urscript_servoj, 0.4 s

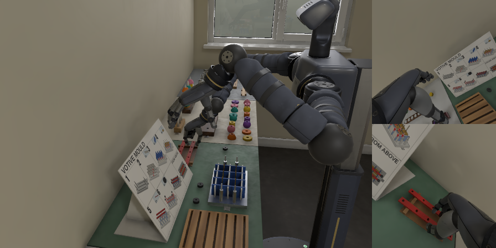R joints 82 38 -114 108 32 -59 91, 535 -131 80, 1 0 -100, 100 6 1, 15, tips 15 25 124, 16 67 125, 6 44 74, -10 40 66, -21 39 59. L joints 91 85 -58 116 86 -87 30, 449 399 427, 0 0 -100, -100 0 0, 96, tips 15 12 123, 21 -106 124, 4 -106 125, -13 -107 122, -28 -104 102. Torso joints 755. Base. Camera 319 1250 813, 16 -90 -41, -98 -17 -1
servoj([1.4352, 0.6678, -1.9896, 1.8822, 0.5549, -1.0301, 1.5958]) # right
rq_move(214) # right
set_thumb([0.015, 0.025, 0.124]) # right
set_index([0.016, 0.067, 0.125]) # right
set_middle([0.006, 0.044, 0.074]) # right
set_ring([-0.010, 0.040, 0.066]) # right
set_little([-0.021, 0.039, 0.059]) # right
servoj([1.5904, 1.4889, -1.0191, 2.0261, 1.4962, -1.5259, 0.5257]) # left
rq_move(0) # left
set_thumb([0.015, 0.012, 0.123]) # left
set_index([0.021, -0.106, 0.124]) # left
set_middle([0.004, -0.106, 0.125]) # left
set_ring([-0.013, -0.107, 0.122]) # left
set_little([-0.028, -0.104, 0.102]) # left
set_torso([0.755])
set_base([0.000, 0.000, 0.0000])

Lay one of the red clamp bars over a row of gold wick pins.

servoj([1.3727, 0.6444, -1.9844, 1.7813, 0.5281, -1.0044, 1.6260]) # right
set_thumb([0.015, 0.026, 0.124]) # right
set_index([0.015, 0.069, 0.126]) # right
set_middle([0.006, 0.044, 0.075]) # right
set_ring([-0.011, 0.040, 0.066]) # right
set_little([-0.021, 0.039, 0.060]) # right
servoj([1.5895, 1.4900, -1.0196, 2.0267, 1.4962, -1.5245, 0.5255]) # left
set_base([0.000, 0.000, -0.0002])
